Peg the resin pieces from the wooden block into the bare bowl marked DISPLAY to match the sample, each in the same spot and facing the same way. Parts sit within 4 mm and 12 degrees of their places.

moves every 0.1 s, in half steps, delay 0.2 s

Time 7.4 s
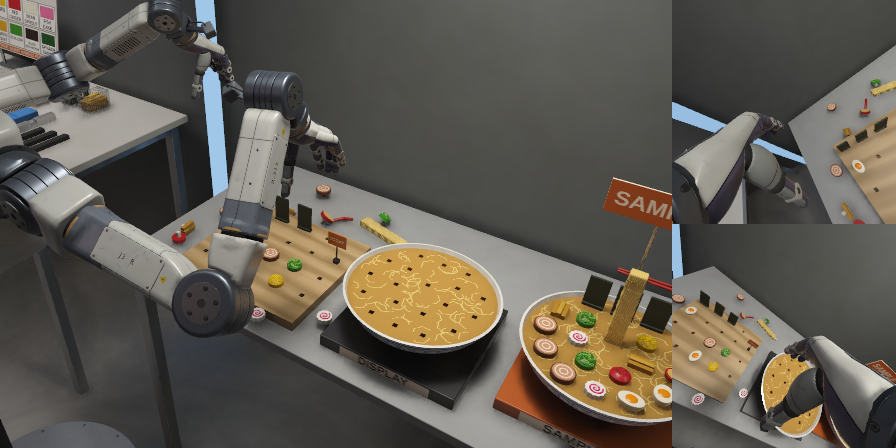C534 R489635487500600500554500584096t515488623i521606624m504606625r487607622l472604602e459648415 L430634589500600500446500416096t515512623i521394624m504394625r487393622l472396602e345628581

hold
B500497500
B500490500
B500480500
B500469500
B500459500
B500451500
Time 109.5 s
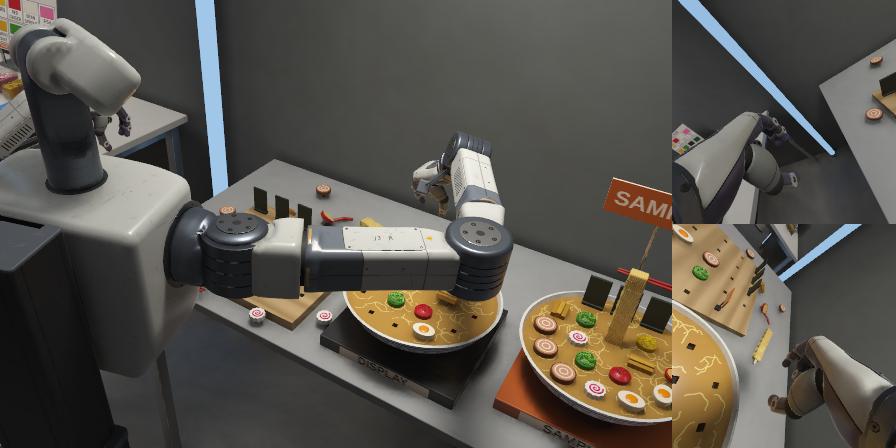C534 R557676531523595520440498580031t515515624i515579625m507543574r490540566l479539560e553631423 L370665580507598519465520409047t515484624i523423625m506422625r490460566l479461559e302664503

R437524587492516509500e476500597
R433528583494516508500
R431528580494516508500
R428532577495516507500
R427538572496514508500
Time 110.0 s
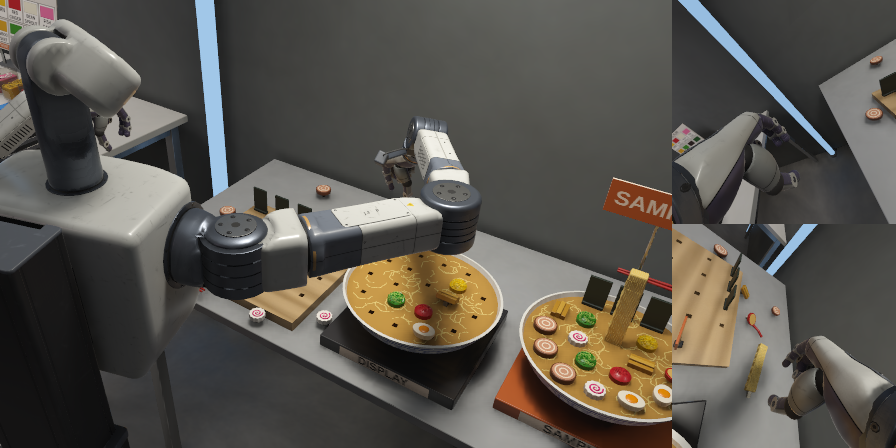C534 R540683557515599506455502589031t515515624i515579625m507543574r490540566l479539560e547630450 L370665580507598519465521409047t515484624i523423625m506422625r490460566l479461559e302664503

R423542568496514508500
R422546563498512507500e454514563
R422552556501512507500e454516561
R421554552501512507500
R422554550501512507500
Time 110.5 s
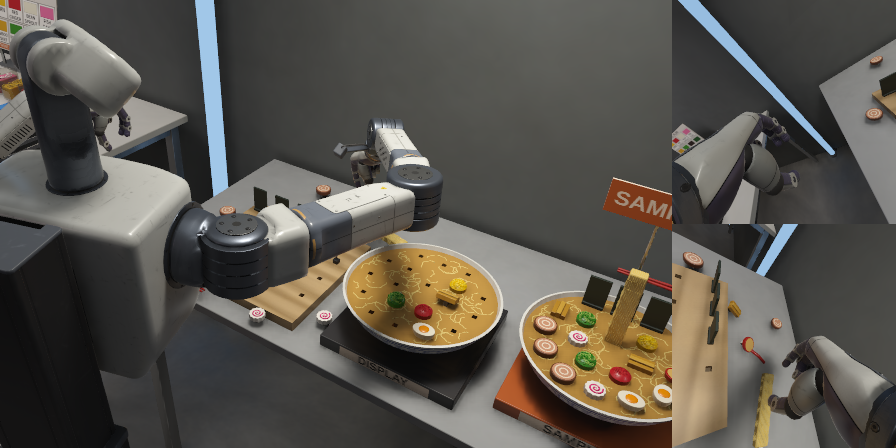C534 R520694575508600501466502594031t515515624i515579625m507543574r490540566l479539560e536634470 L370665580507598519465520409047t515484624i523423625m506422625r490460566l479461559e302664503

R422554550498510507500
R434552543499510506500
R457552527
R483542511501502502500
R497522503
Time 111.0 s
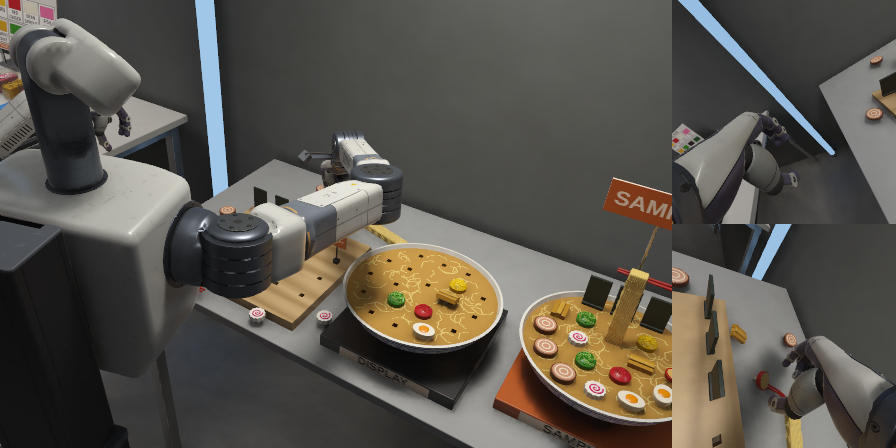C534 R501706586502600499474502597031t515515624i515579625m507543574r490540566l479539560e521642485 L370665580507598519465520409047t515484624i523423625m506422625r490460566l479461559e302664503

hold
hold
hold
R500514500t500503500i500498500
R502532499t500508500i500493500m500500498r500500499l500500499e493508504
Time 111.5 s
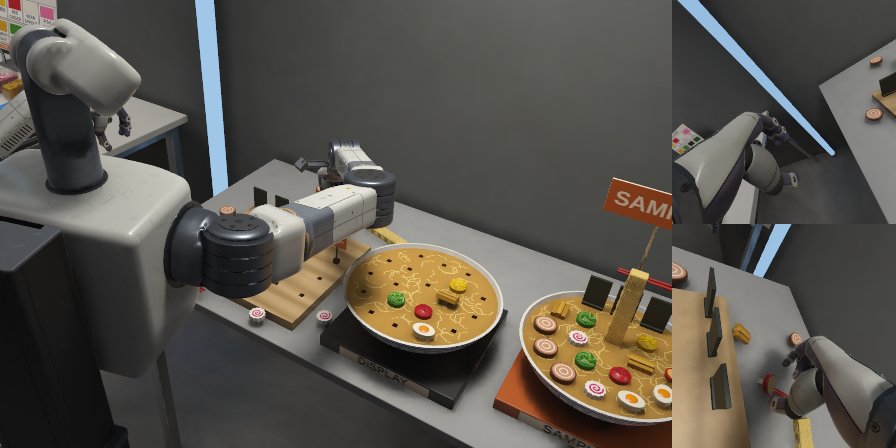C534 R499712588502600499475501597031t515515624i515579625m507543574r490540566l479539560e518645486 L370665580508598519465521409047t515484624i523423625m506422625r490460566l479461559e302664503

R499538498t500504500i500497500m500500499r499500500l501500500e489512506
R498532501t501509499i501492499m500500498r500500498l500500498
R500530500t500497500i500503500m500500501r500500501l500500501
R502526499
R500516500t499494501i499505501
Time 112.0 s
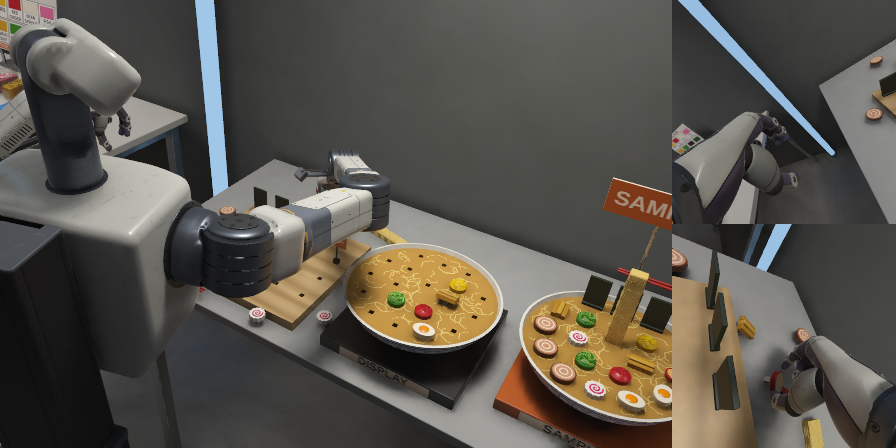C534 R499719588502600499475501597020t515522624i516572625m507543573r490540565l479539559e516648487 L370665580508598519465521409047t515484624i523423625m506422625r490460566l479461559e302664503

hold
Rt500499500
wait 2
Rt500505500i500495500
hold
Rt500505500i500494500
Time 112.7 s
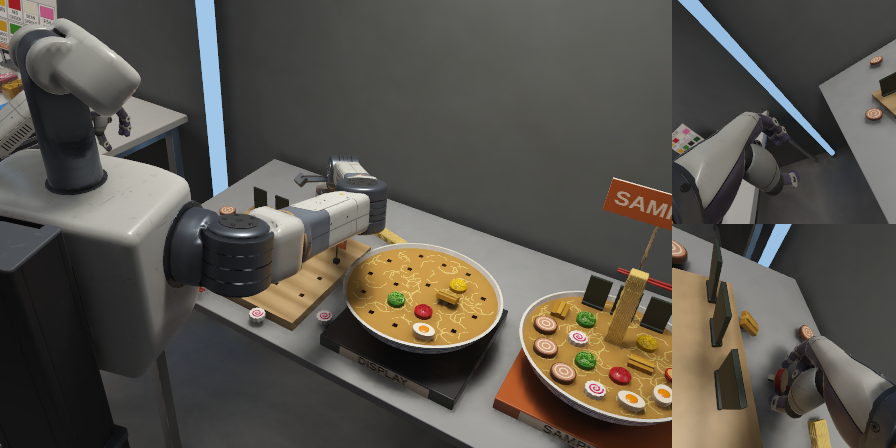C534 R499722588502600499475501597028t515517624i515577626m507543574r490540566l478539560e515650487 L370665580508598519465521409047t515484624i523423625m506422625r490460566l479461559e302664503

Rt500504500i500494500
Rt500504500i500494500
Rt500501500i500499500
Rt501510498i502488497m500500499r500500499l501500499
Rt502522494i503477493m500500497r500500497l501500497
Rt503531489i505469488
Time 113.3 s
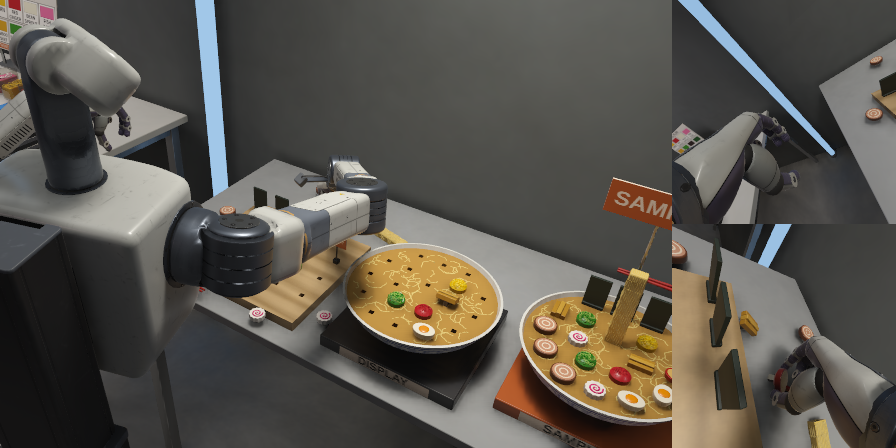C534 R499722588502600499475501597019t515522625i515570626m507543574r490540566l478539560e515650487 L370665580508598519465521409047t515484624i523423625m506422625r490460566l479461559e302664503

Rm500500497r500500497
Rt503531489i504470488m500500497r500500497l501500497
Ri499469487m500500497
Rt507529490m500500497r500500497
Rt507530489m500500497r500500497l500500498
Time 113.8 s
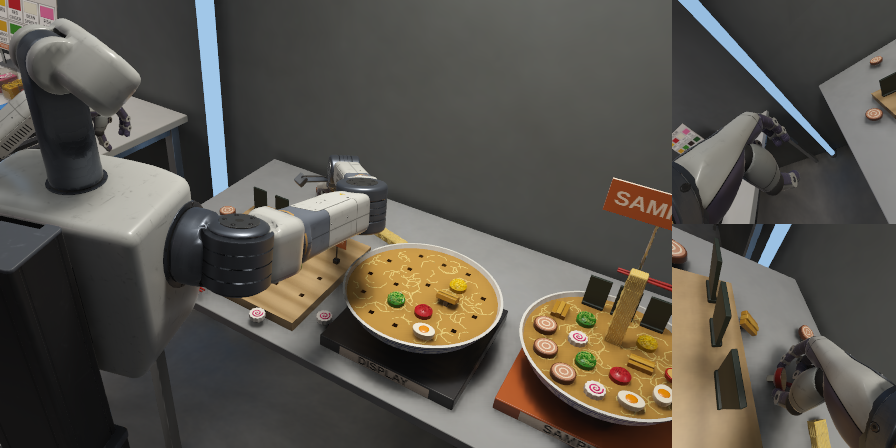C534 R499722588502600499475501597015t512526624i521568626m507543570r490540563l479539557e515650487 L370665580508598519465521409047t515484624i523423625m506422625r490460566l479461559e302664503

hold
Rm500500497r500501497l500500498
hold
hold
R500482500m500501498r499501499l500501499
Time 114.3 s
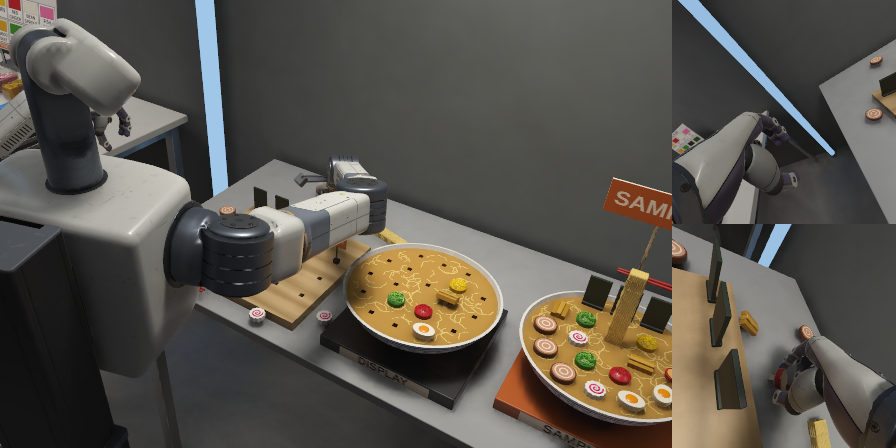C534 R499722588502600499475501597016t515525624i517568626m507543566r491540559l479539553e515650487 L370665580508598519465521409047t515484624i523423625m506422625r490460566l479461559e302664503

R503462497499502498500
R513444481499504496500
R524438460499506493500t505530489i503469488m500501499r500501499l500501499
R536434440498510491500
R542432427497512490500
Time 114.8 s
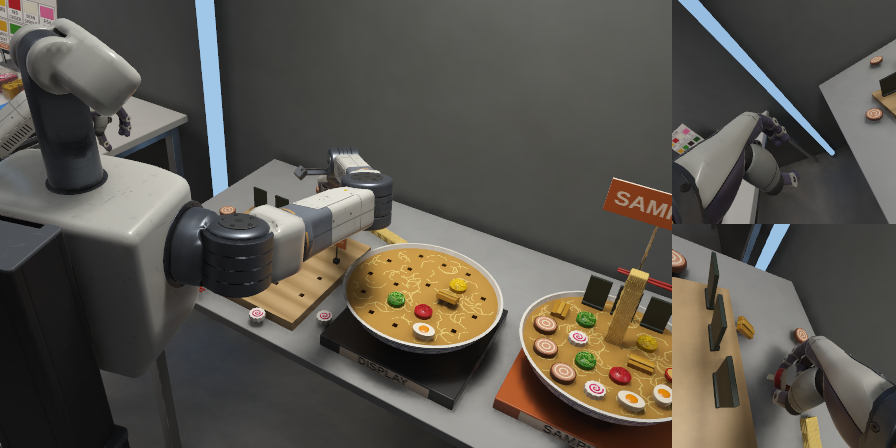C534 R500716586503600499476502597016t516525624i517568626m507544563r490541557l479540552e519645486 L370666580508598519465521409047t515484624i523423625m506422625r490460566l479461559e302664503

R543432423497512487500e563434438
R543434423497514487500
R545436422497514487500t500530489r500501500l500501500
R548440420496514485500
R553446416496516485500
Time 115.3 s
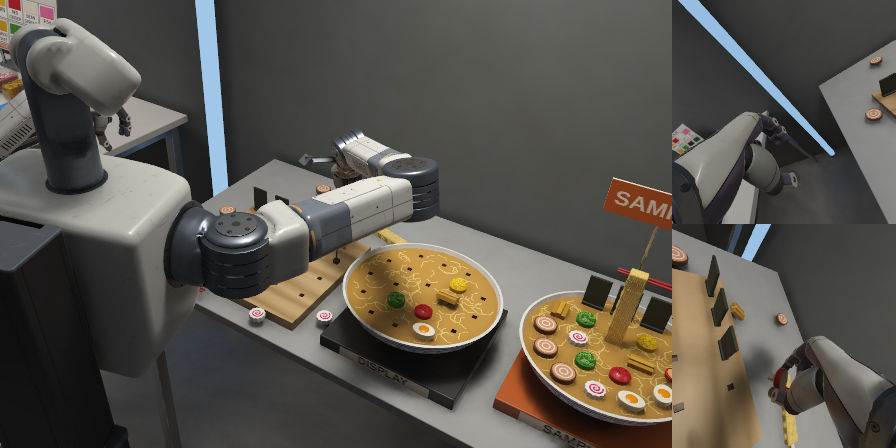C534 R511698568513599497487505599017t519525624i514568625m507545562r490542556l478541551e536630470 L370665580508598519465521409047t515484624i523423625m506422625r490460566l479461559e302664503

R553456413495518484500
R555468409495518481500
R555478406496518480500
R555488406495520478500t500530489e524492429
R557496405495522478500e518494434
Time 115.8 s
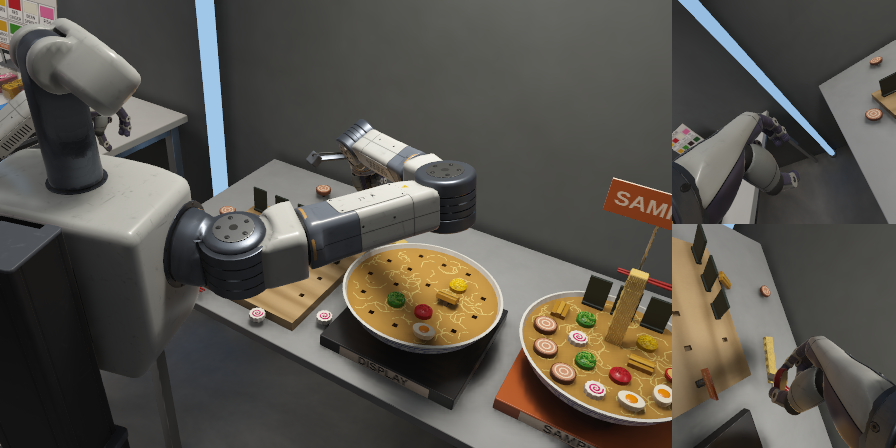C534 R525685546527596492503508600017t518525624i515568625m507545562r490543556l478542551e546623451 L370665580508598519465521409047t515484624i523423625m506422625r490460566l479461559e302664503

R558502406495522478500
R558504406495522478500
R558502406494522479500
R558502404494522479500t500530490
R558504404495520478500
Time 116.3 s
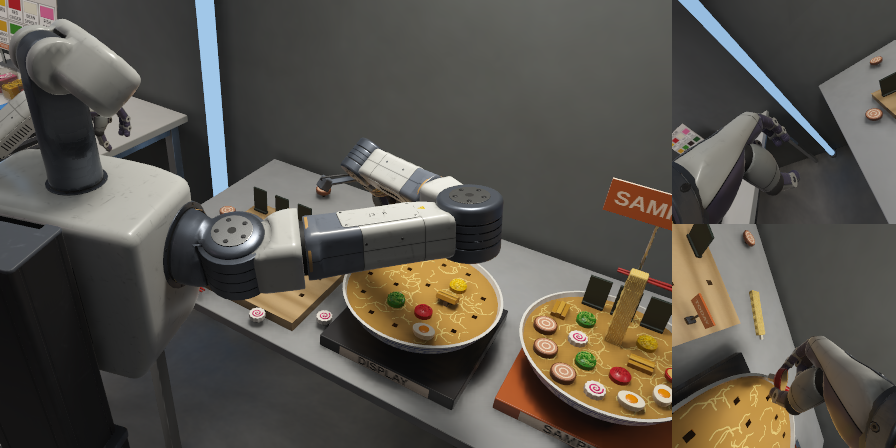C534 R540684521542589484523507597017t517525624i515568625m507545562r490543556l478542551e552623432 L370665580508598519465521409047t515484624i523423625m506422625r490460566l479461559e302664503

R558506404496518480500
R557506405496518483500
R558506406495518484500
R558506406496516483500
R558508406497514484500
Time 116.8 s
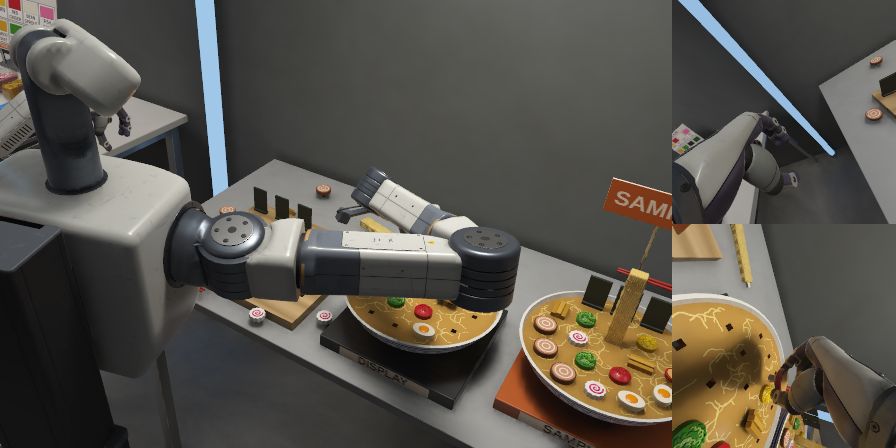C534 R555684495553580472541505591017t515524624i515568625m507545562r490543556l478542551e552628411 L370665580508598519465521409047t515484624i523423625m506422625r490460566l479461559e302664503

R553510410496514485500
R548514420497514487500
R532526448498508491500e483510460
R515536477499504496500e494508487
R503526497
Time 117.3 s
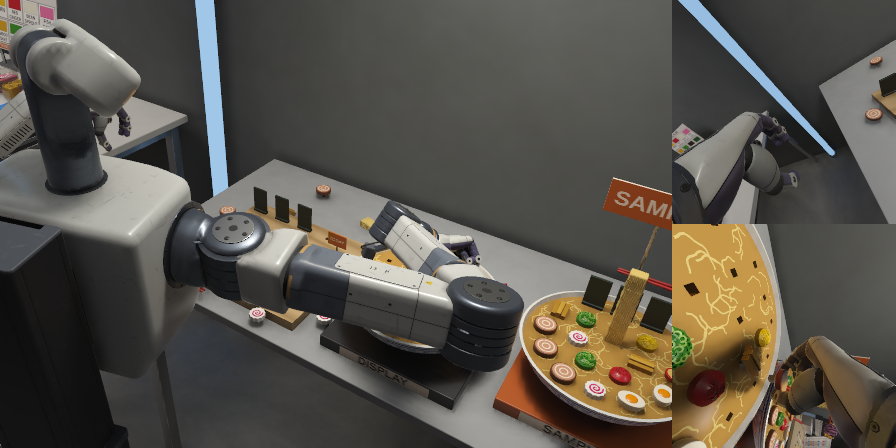C534 R570686471559572463553501585017t514524624i515568625m507545562r490543556l478542551e547632390 L370665580508598519465521409047t515484624i523423625m506422625r490460566l479461559e302664503

hold
hold
hold
hold
R501502502
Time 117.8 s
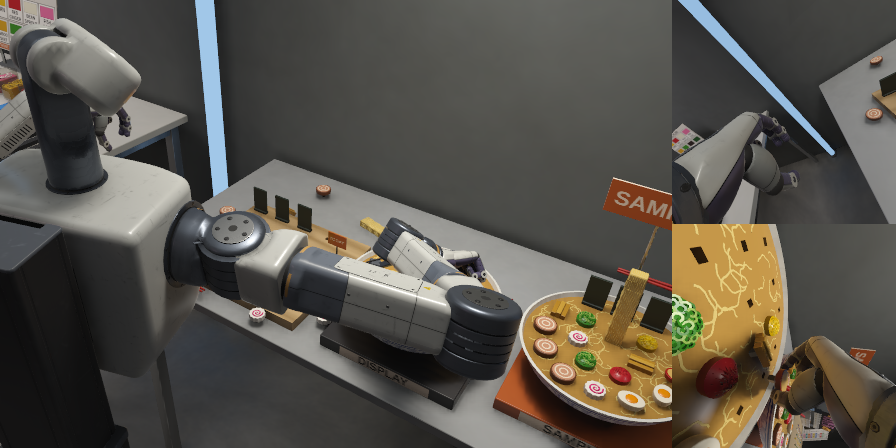C534 R571691469559571461555500584017t514524624i515568625m507545562r490543556l478542551e547633388 L370665580508598519465521409047t515484624i523423625m506422625r490460566l479461559e302664503

R501506502
R501508502502502499500
R501508502
R501508502
R501506502
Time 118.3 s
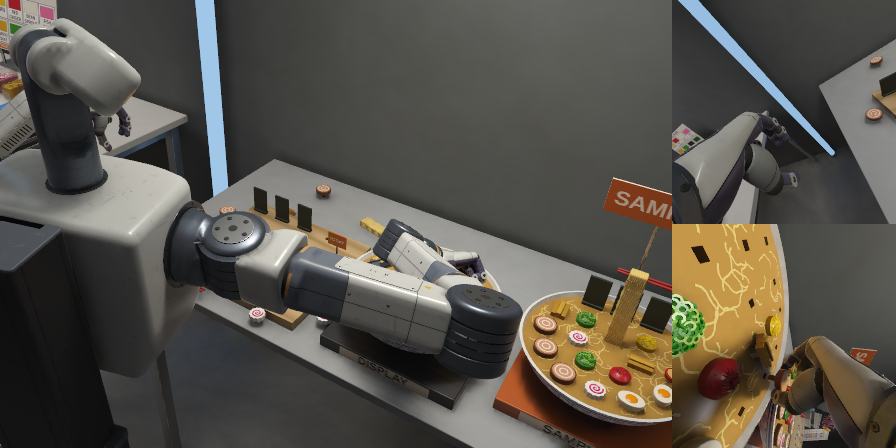C534 R572692469559571461555500584017t514524624i515568625m507545562r490543556l478542551e547633389 L370665580508598519465521409047t515484624i523423625m506422625r490460566l479461559e302664503

R500506500
R500506500
hold
R500504500
hold
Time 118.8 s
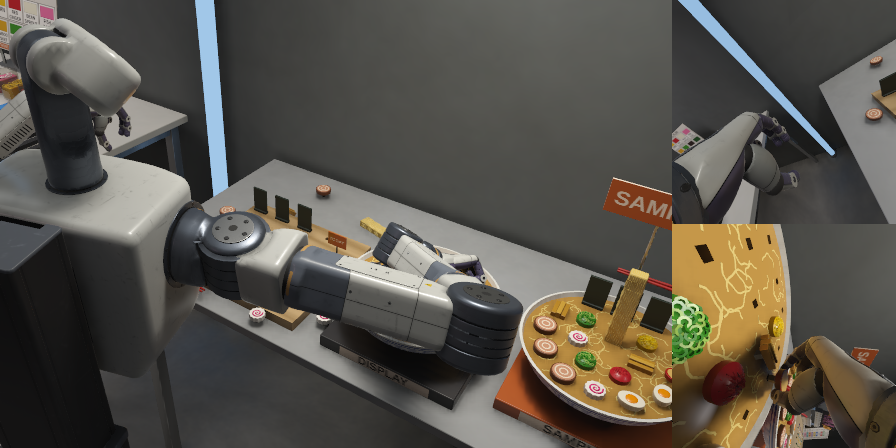C534 R572694469559571461555499583017t514524624i515568625m507545562r490543556l478542551e547633390 L370665580508598519465521409047t515484624i523423625m506422625r490460566l479461559e302664503

hold
Rt504531489i505470488
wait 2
R500502500
R500506500
R500510500
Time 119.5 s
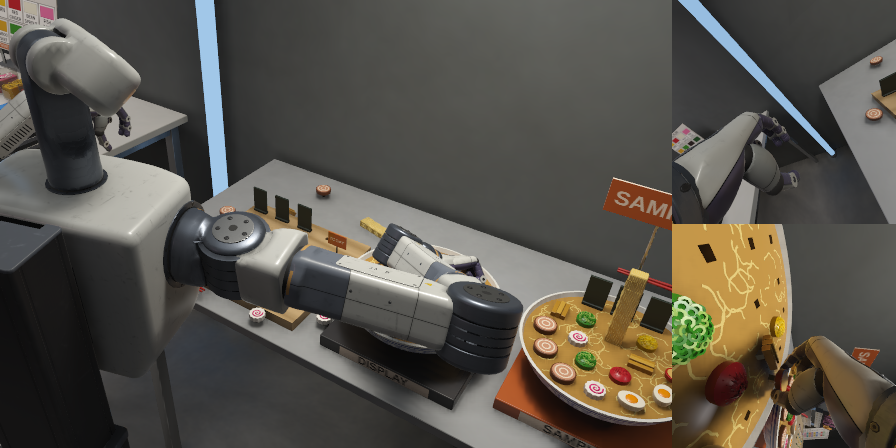C534 R572694469559571461555499583017t514524624i515568625m507545562r490543556l478542551e548633390 L370665580508598519465521409047t515484624i523423625m506422625r490460566l479461559e302664503

R500512500
R500512500
R500510500
R500508500
hold
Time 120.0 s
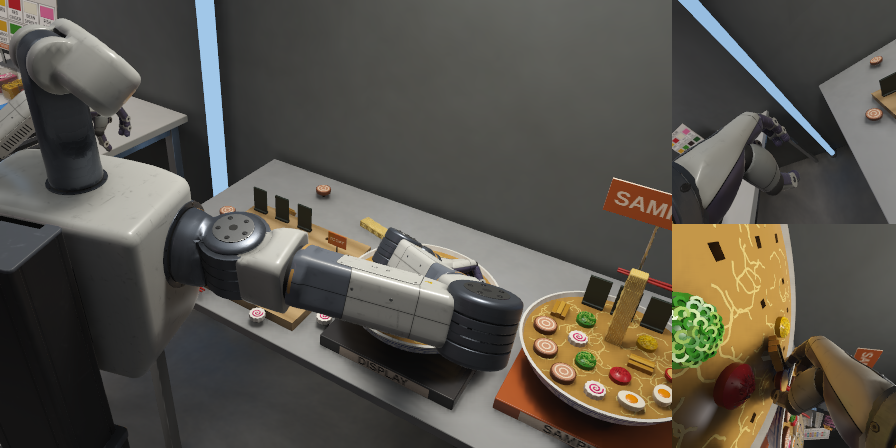C534 R572697469559571461555499583017t514524624i515568625m507545562r490543556l478542551e548633391 L370665580508598519465521409047t515484624i523423625m506422625r490460566l479461559e302664503

hold
hold
Rt502516496i502484496
Rt501500500i500500501
Rt500498500i500502500
Rt500496500i500504500
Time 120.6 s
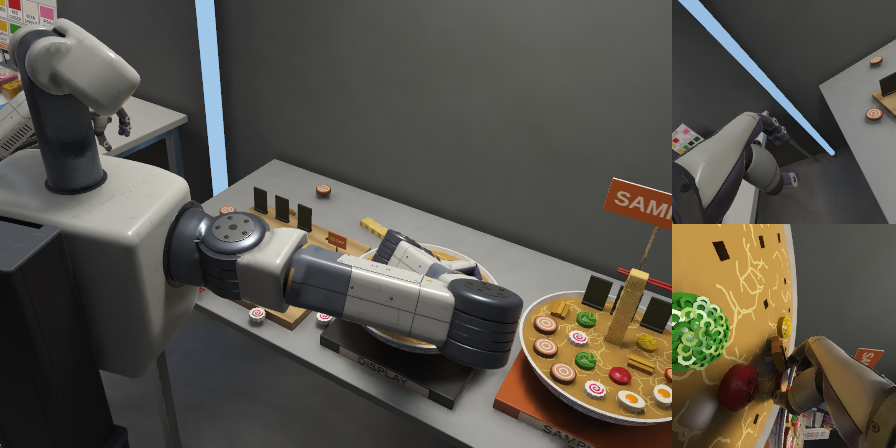C534 R572697469560570461555499583018t514524624i515568625m507545562r490543556l478542551e548632392 L370665580508598519465521409047t515484624i523423625m506422625r490460566l479461559e302664503

Rt501492500i501507499m500499503r500499502l500499501
Ri501508500m500499506r500499504l501498505
Rt502494500i501508500l500499503
Rm500500506r500499507l501499506
Rm500500506r500499505
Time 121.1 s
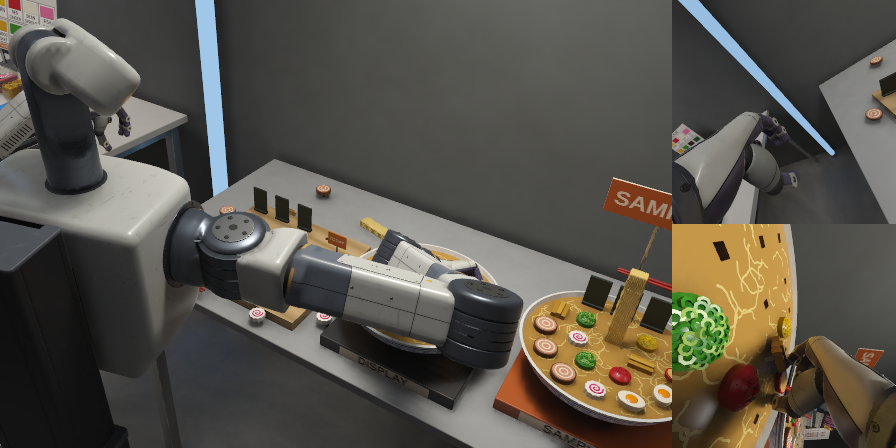C534 R572697469560570461555499583027t514517624i515575625m507544565r490542558l478541553e548632392 L370665580508598519465521409047t515484624i523423625m506422625r490460566l479461559e302664503

Rt502500500m500499506r500499505l501499504
R494496502t501506500i500495500m500500503
R486484509t502513499i501489499m500500498r500500499l500500499
R480470514t502519497i502482497m500500497r500500497l500500497
R474462516t500497500i500502500m500500501r500500501l500500501
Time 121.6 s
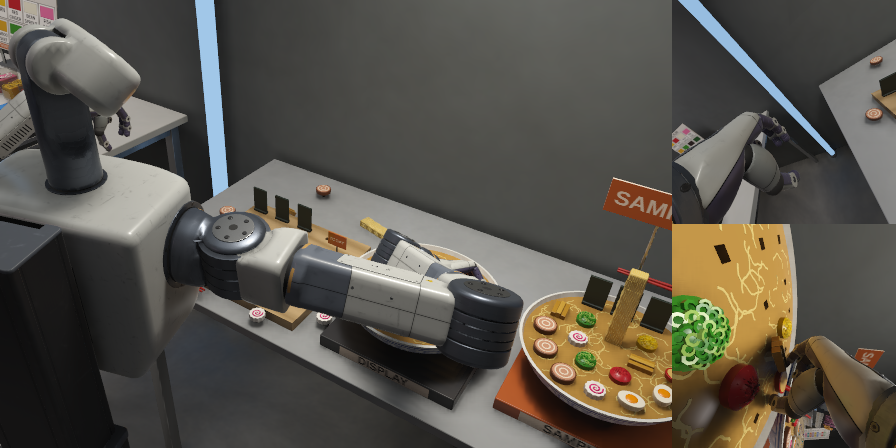C534 R571697469559571461555499583027t515518624i515577625m507544574r490540566l479539559e548632392 L370665580508598519465521409047t515484624i523423625m506422625r490460566l479461559e302664503

R473462517t499491501l500500502
R477466516r500500502l500500502
R483476511r500500501l500500501
hold
hold
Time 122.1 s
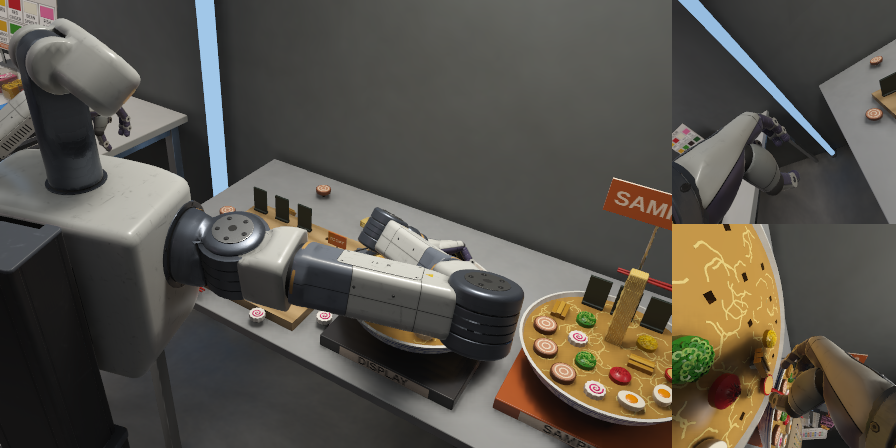C534 R565688473559571462555499583026t515518624i515576625m507544574r490540566l478539559e549632395 L370665580508598519465521409047t515484624i523423625m506422625r490460566l479461559e302664503

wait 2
Rt500497501i500504501m499500504
Rt500488502i503512502m499502521
Rt500479500i504522500m498522542
Rt501477499i506521499m500555545
Rt500481497i506518497m500554530
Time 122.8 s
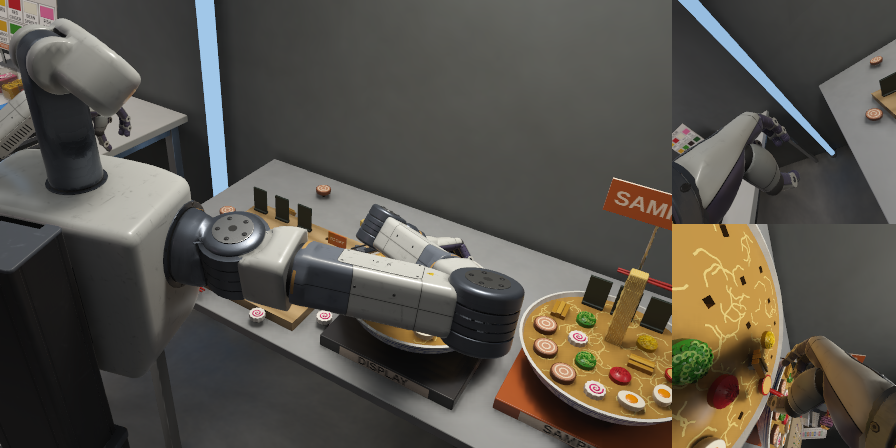C534 R564687474559571461555499583038t515511626i517584627m506543587r490540566l478539560e549632396 L370665580508598519465521409047t515484624i523423625m506422625r490460566l479461559e302664503

Rm502542510
Rm501519500
hold
hold
hold
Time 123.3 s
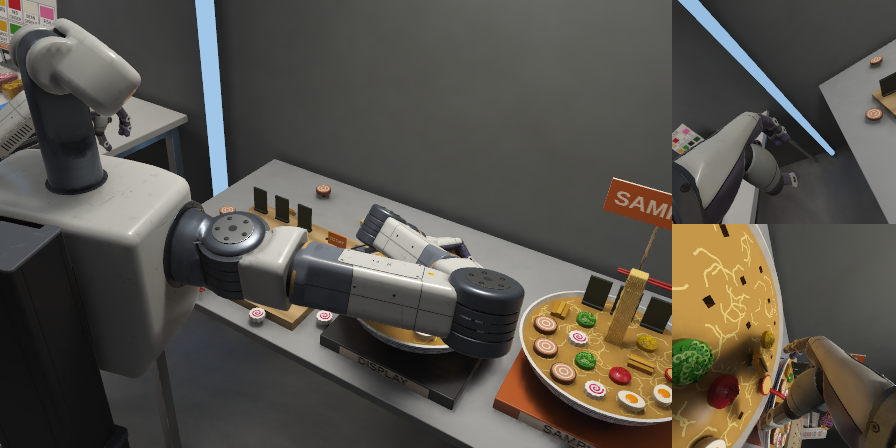C534 R564687474559571461555499583096t515488623i523606624m506605626r490540566l478539560e549632396 L370665580508598519465521409047t515484624i523423625m506422625r490460566l479461559e302664503

hold
R500496500501494504500t500504501i500497501m500497500
R500494500499486511500t500517501i500484501m500488500
R502490499495478517500m500488500
R502486499496472521500t500513500i500488500m500488500
R503484500496470524500t500512500i500489500m500488500
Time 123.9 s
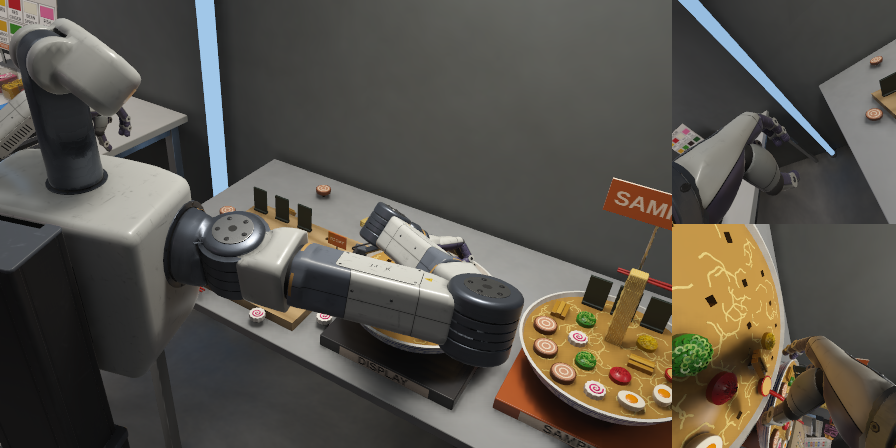C534 R564687474558573464550503587085t515498625i523596626m506599625r490540566l478539560e548632393 L370665580508598519465521409047t515484624i523423625m506422625r490460566l479461559e302664503

R503484500496470524500t500508500i500489500m500488500e479516455
R503486500496468524500t500508500i500495500m500489500e480520462
R503486500496468524500i500496500m500495500
R504486499495468522500t501500500i500499500m501500500
R503486500495468522500t501506500i500495500m500498500r500500499l500500499
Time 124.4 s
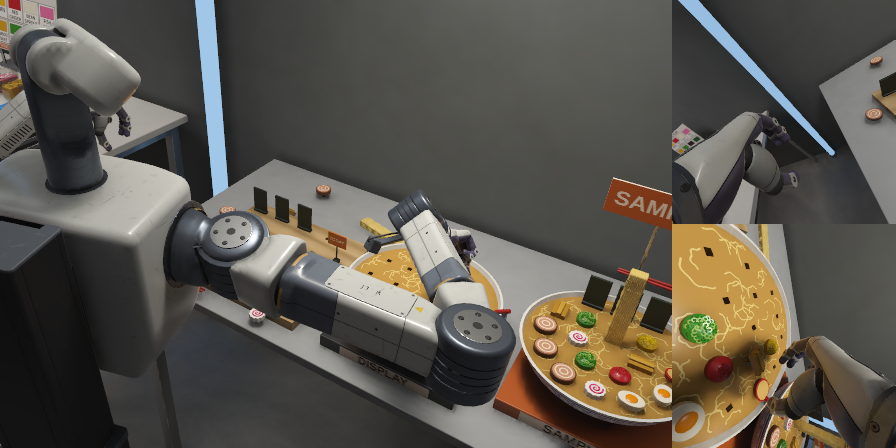C534 R564683474550583476522514596054t515513624i523581625m506582625r490540566l478539560e543636381 L370665580508598519465521409047t515484624i523423625m506422625r490460566l479461559e302664503

R503486500495470525500t500499500i501500500m500499500r499500500l501500500
R503486500495470525500t500506500i500497500m500496500r500500499l500500499
R504488502495468525500t500498500i500501500m500499500r500500501l501500500
R503490503496468524500
R503490503493470523500t500497500
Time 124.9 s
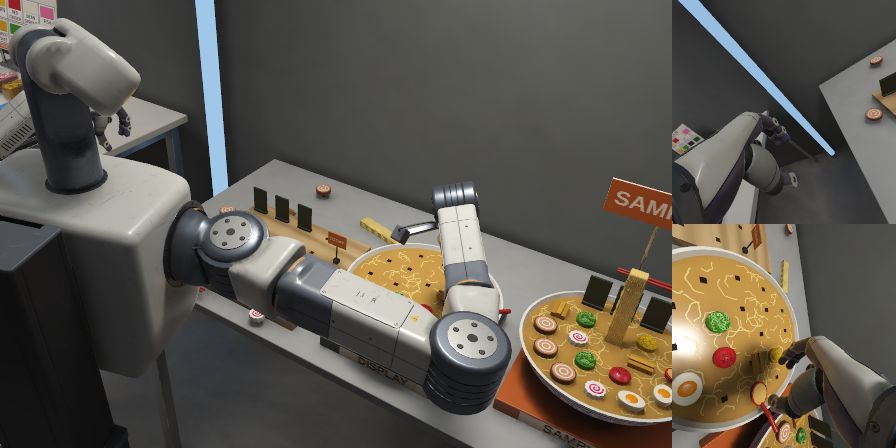C534 R565680475537592484491520597047t515517624i524578625m506579625r490540566l479539559e542636378 L370665580508598519465521409047t515484624i523423625m506422625r490460566l479461559e302664503

R500490503493470523500
R499494506495468525500
R501496507496468524500
R501498507493470523500
R499500508493470523500
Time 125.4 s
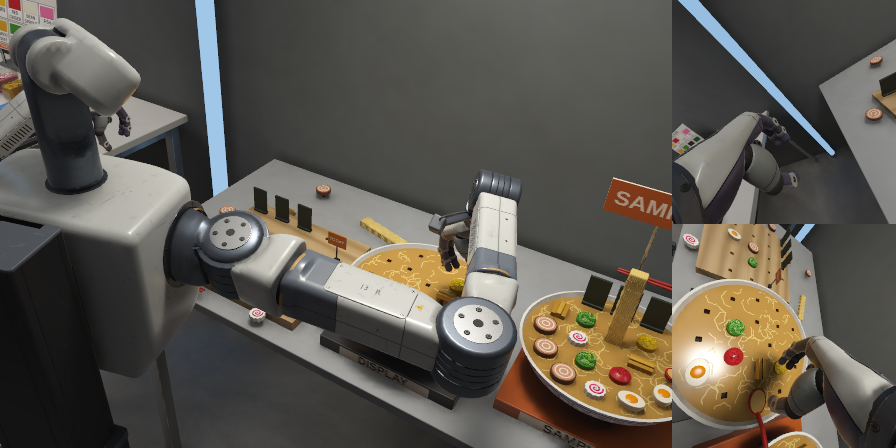C534 R564678476520597488459519589050t515514624i524579625m506579625r490540567l479539559e544635383 L370665580508598519465521409047t515484624i523423625m506422625r490460566l479461559e302664503

R498502510493468523500
R498504510493468523500
R498506510495470522500
R498506510496470524500
R498508510495470525500
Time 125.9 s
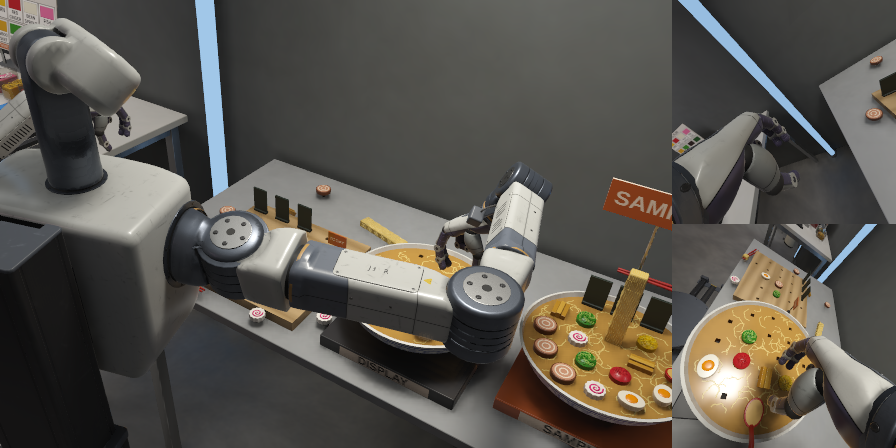C534 R563678478503599486433512573050t515514624i524579625m506579625r490540567l479539559e549631394 L370665580507598519465521409047t515484624i523423625m506422625r490460566l479461559e302664503

R498510510495472522500
R497522505496480514500
R497534500496490508500
R497526497498496504500
hold
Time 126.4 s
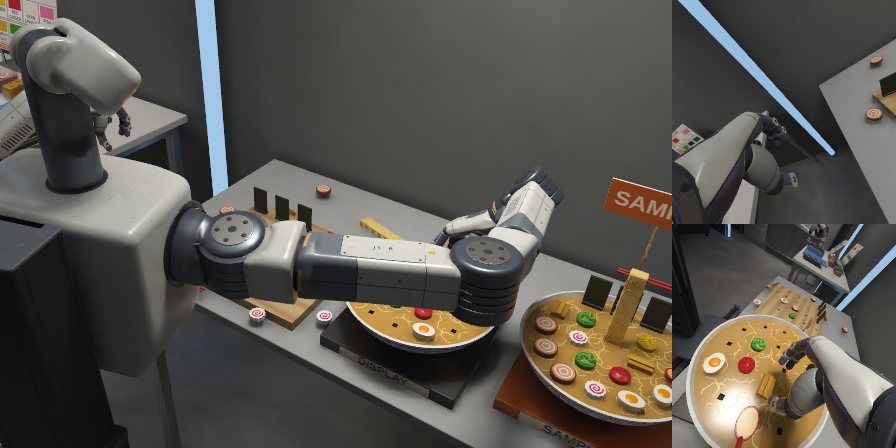C534 R562682480489598481417501555050t515514624i524579625m506579625r490540567l479539559e552628407 L370665580507598519465520409047t515484624i523423625m506422625r490460566l479461559e302664503

hold
hold
R499518498502500499500
R497534497503498500500
R498540494503498500500
R499534496
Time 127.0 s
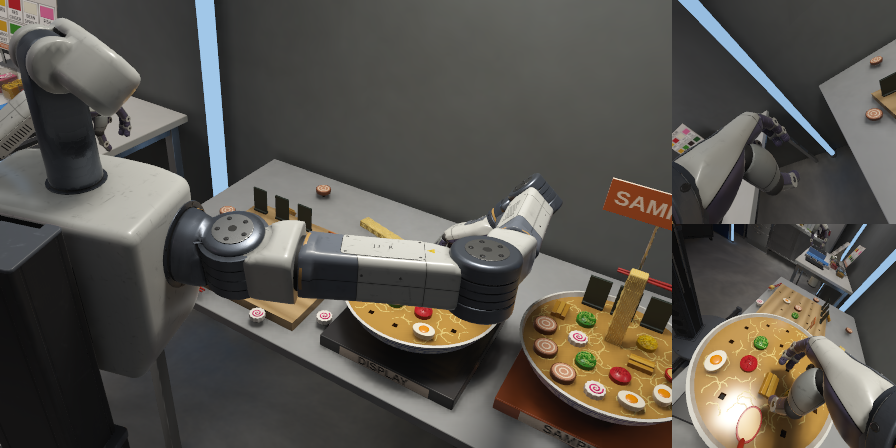C534 R562685480488598481416500554050t515514624i524579625m506579625r490540567l479539559e552628408 L370665580508598519465521409047t515484624i523423625m506422625r490460566l479461559e302664503

R499530496
R497526497
R499516498
hold
hold
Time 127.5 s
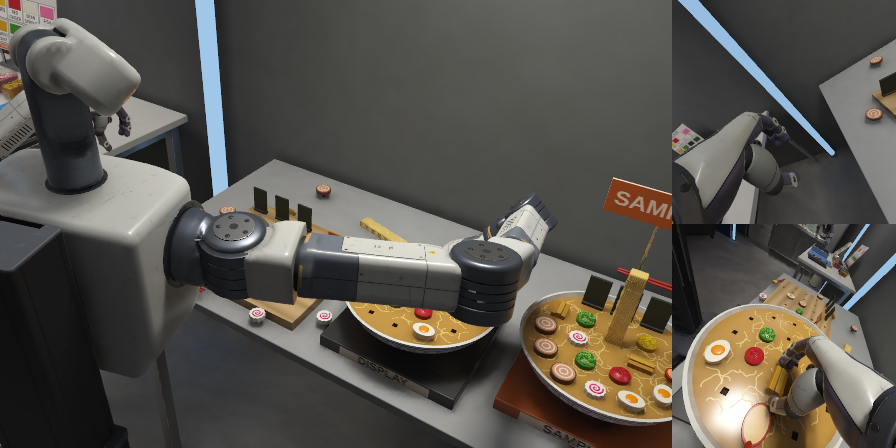C534 R561694479488598482416499554050t515514624i524579625m506579625r490540567l479539559e552630408 L370665580508598519465521409047t515484624i523423625m506422625r490460566l479461559e302664503

hold
Rt500505500i500495500m500495500
hold
Rt500505500i500495500m500495500
Rt500504500i500495500m500495500
Rt500504500i500495500m500495500
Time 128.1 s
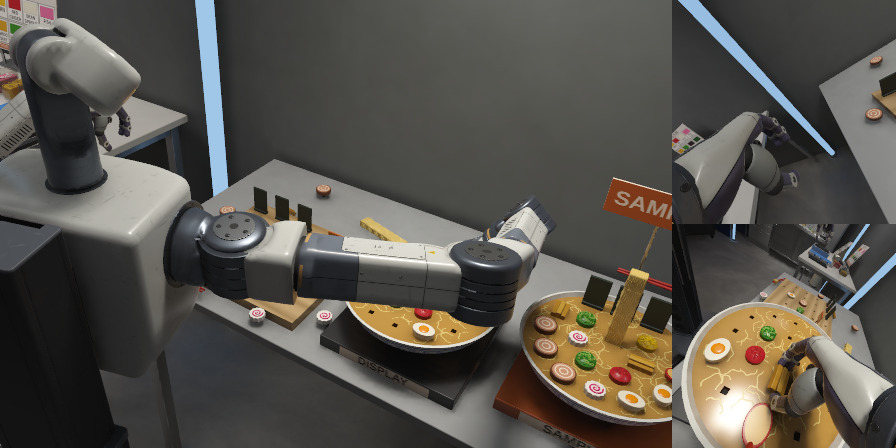C534 R561695478488598482416499554042t515518624i524575625m506575625r490540567l479539559e552630408 L370665580508598519465521409047t515484624i523423625m506422625r490460566l479461559e302664503

Rt499500500i500499500m500499500
Rt500509499i500497499m500497499r500500498l500500499
Rt501518496i499493498m500493497r500500497l500500497
R500500500t502524494i499489497m500490496
Rr500500497
Rt502523494i499487498m499488497r500500497l501500498
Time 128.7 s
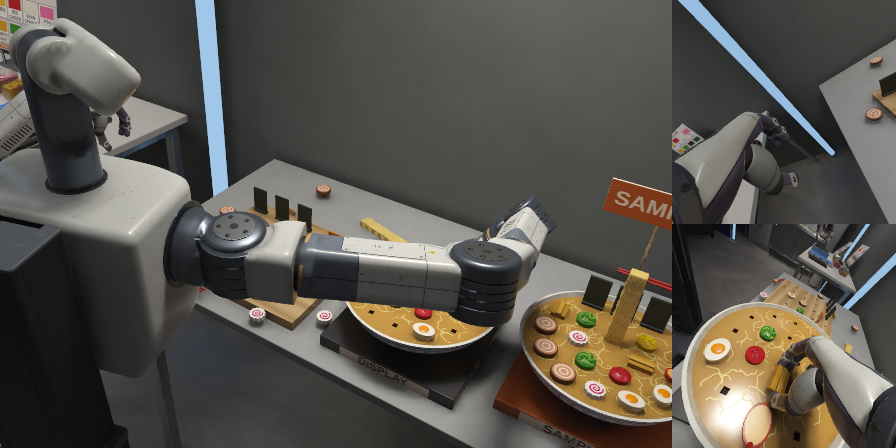C534 R561695478488598483416499554037t515520624i524573625m506573625r490540564l479539558e552630408 L370665580508598519465521409047t515484624i523423625m506422625r490460566l479461559e302664503

Rl501501498
Rr500500497l500501498
Rr500500497l500500498
hold
Rr500501497l500500498
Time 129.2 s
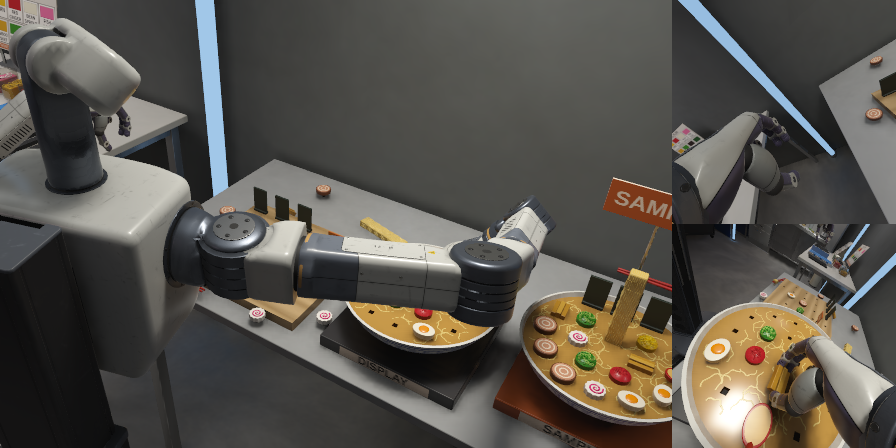C534 R561695478488598482416499554037t515521624i524572626m506572625r490540561l479540554e552630408 L370665580508598519465521409047t515484624i523423625m506422625r490460566l479461559e302664503

hold
hold
R500490500r499501499l500501499
R501472502
R485462507500502500500
